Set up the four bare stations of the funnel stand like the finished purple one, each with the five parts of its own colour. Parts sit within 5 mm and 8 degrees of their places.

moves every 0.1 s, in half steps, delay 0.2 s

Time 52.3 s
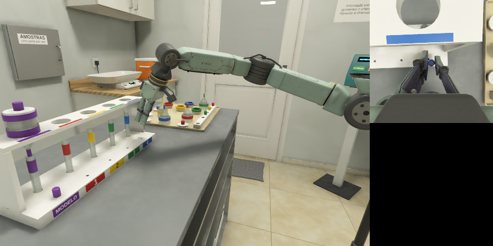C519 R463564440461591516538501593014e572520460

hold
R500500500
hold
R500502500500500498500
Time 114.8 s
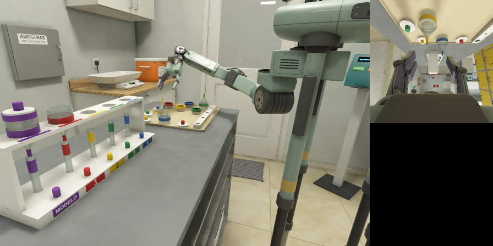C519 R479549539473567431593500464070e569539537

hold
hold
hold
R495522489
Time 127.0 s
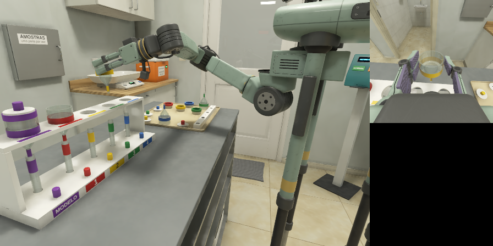C519 R436516433409532525527500596056e521511502

R495510387e452492411
R491522405e458502418
R491536431
R491550463
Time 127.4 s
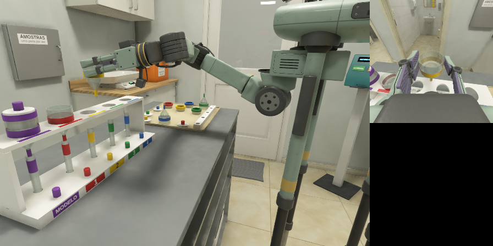C519 R436516410405523520521499598056e512508486

R495564485
R498564496
R500552500e496508502
R500530500
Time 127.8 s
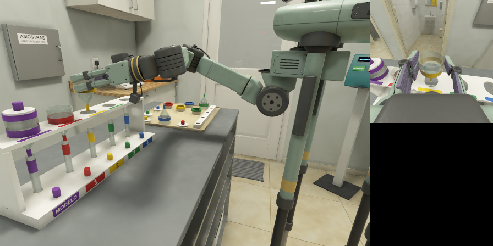C519 R435526400405523520521499598056e507511477

hold
hold
hold
R500506502
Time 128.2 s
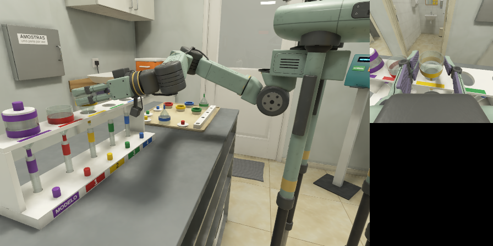C519 R435533400405523520520499598056e506513477

R500512504
R500518504502500502500
R502520502
R502522500500500500500
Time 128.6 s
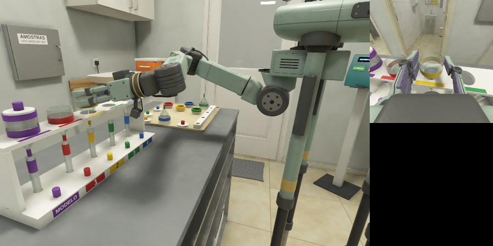C519 R434535400405523520521499598056e506513477

R500518498
R498510500
R500504500
hold
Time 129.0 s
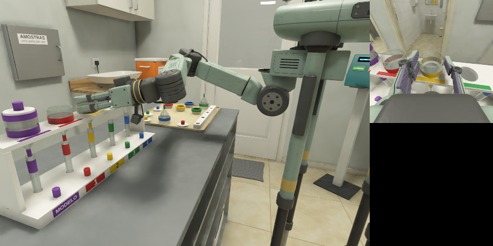C519 R435539400405523520520499598056e505515477

hold
R500500500500500500514
hold
hold
hold
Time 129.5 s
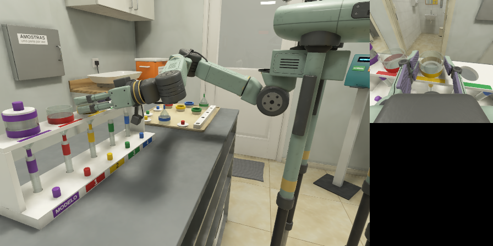C519 R435539400405523520520499598056e505515477

hold
hold
R502498500
R514482497
R529464495
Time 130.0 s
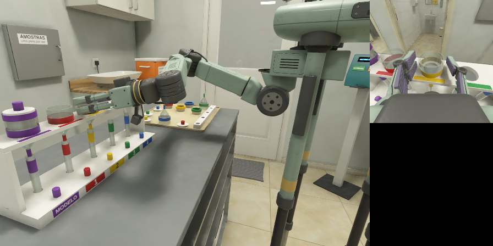C519 R435539400405523520520499598070e505515477

R539452496
R542450506
R539458538e524482540
R537468574e537492574
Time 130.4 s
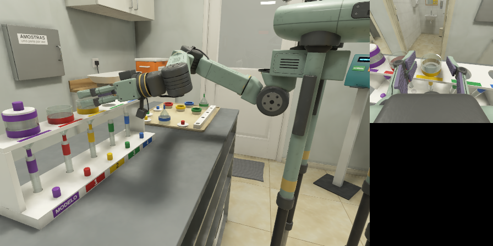C519 R440533400405523520520499598070e507511477

R533482602e551500597
R528492607e560506604
R525500613e570514607
R523502615e580520606
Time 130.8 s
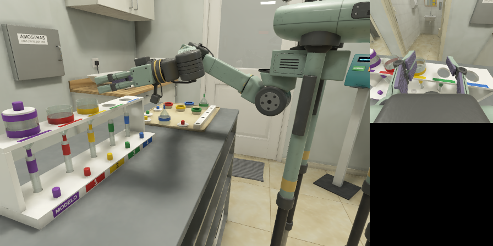C519 R448526412405523520520499598070e514509490

R523506617e589526601
R521508613e594532593
R522510607496502496500e593538583
R519510594491504491500
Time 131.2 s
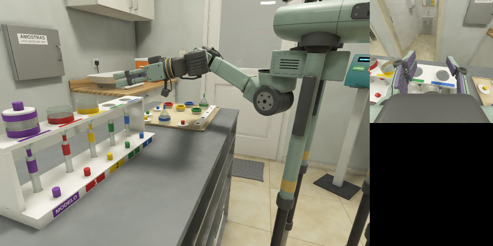C519 R453526436405523520520499598070e531513512

R515512574481508484500
R513512557476512480500
R510508545472514477500
R510508543470514475500
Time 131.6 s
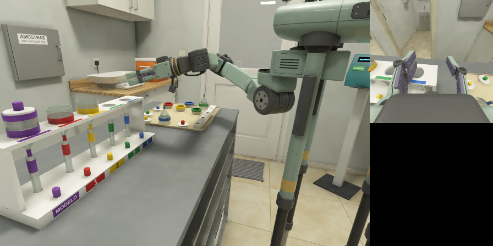C519 R457529456407530520523505597070e548520527

R510510541470512475500e511522509
R510510541472512475500e509522509
R510510539472512473500e509518509
R511508537472512475500e506514505
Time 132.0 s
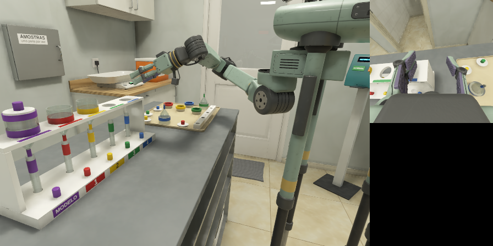C519 R460530465416550520534520592070e552524530

R513510537472514475500e504516504
R511510537472514475500
R511510535472512475500
R511510535470512475500
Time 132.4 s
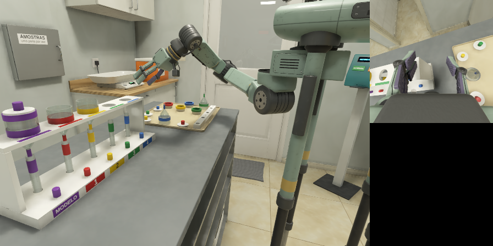C519 R462532473428568515546531583070e554528531

R511510535470512475500
R511510535472512475500
R513510533472512475500e516490504
R513510533472512475500e520484504
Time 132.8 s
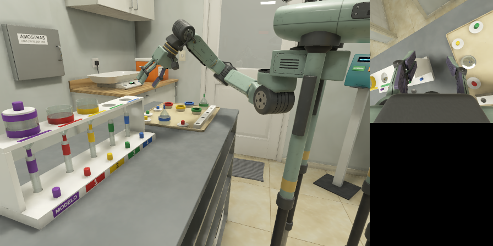C519 R464535481443582504559538571070e555531532

R511510533472512475500e512494503
R511512533472512475500e514492503
R511512531472512475500e514484501
R513510533472514475500e508492501
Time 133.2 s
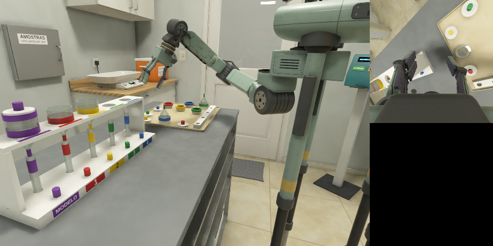C519 R467537488458590491572539557070e557530533

R513512533472514475500e508504503
R511514533472512475500e508490501
R513514533472512475500e506492501
R513514531472512475500e506494501
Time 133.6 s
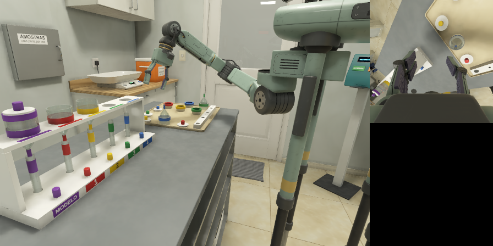C519 R470539495473593475583536542070e560529533

R513516531470512475500e506494501
R513516533472512477500e504496500
R515518534472512475500e502498500
R515518534472512475500e498502500
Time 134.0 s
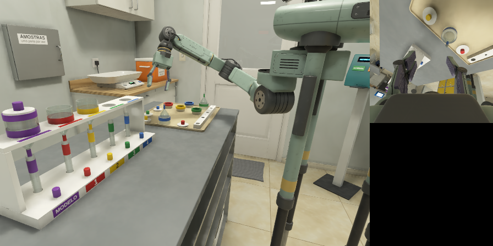C519 R472542501487589457592527528070e561527534

R515520532472512475500e494514501
R515526532472512475500e494516501
R514530525472512475500e496512502
R510530519476510480500e496516502
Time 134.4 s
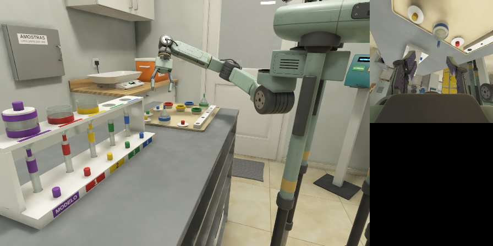C519 R475546508497580440598515515070e561528534

R507522509483506486500
R504514500491504491500
R502508498
hold
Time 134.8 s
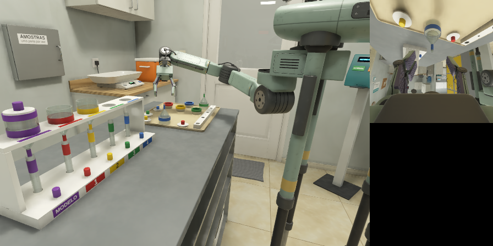C519 R478552513503568427600502507070e560532534

hold
hold
R499524490
R500548480
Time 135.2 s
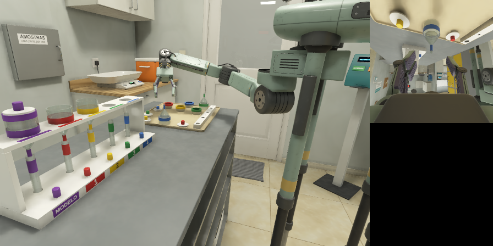C519 R478553512504567426600500506070e560533534

R501568472
R501574468
R503578466
R503576466e514536505
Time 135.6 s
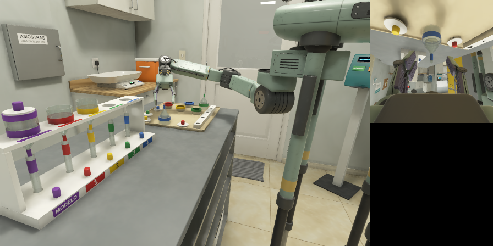C519 R478563508504567426600500506070e562538535

R503566470e510526503
R500548478e508520501
R501524490e504512500
Re504508500
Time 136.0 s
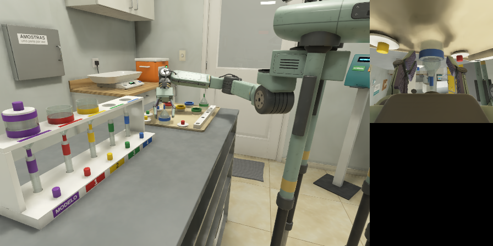C519 R478578501504567426600500506070e565546536

hold
hold
hold
hold
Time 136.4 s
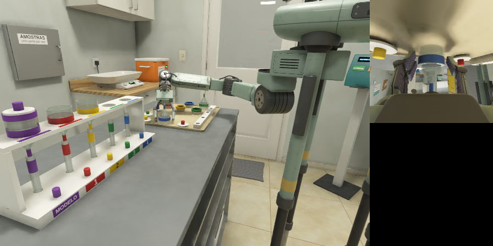C519 R479580500504567426600500506070e566548537

R500500500500500500480
hold
hold
hold
hold
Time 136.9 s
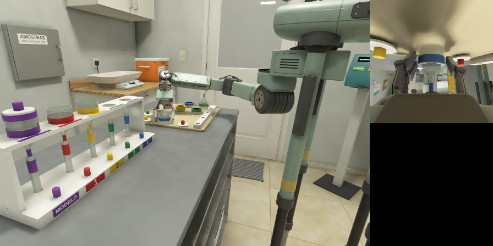C519 R479580500504567426600500506065e566548537

hold
R500500500500500500492
hold
R500490500504500500500
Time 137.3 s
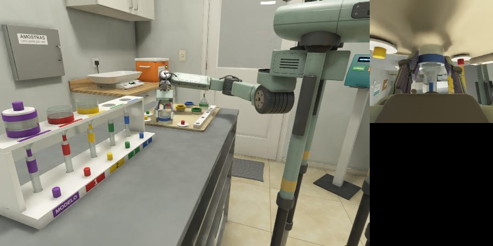C519 R479580500504567426600500506057e566548537

R500474500508498501500
R500460504518496502500
R499458508528492503500
R501460512536490503500
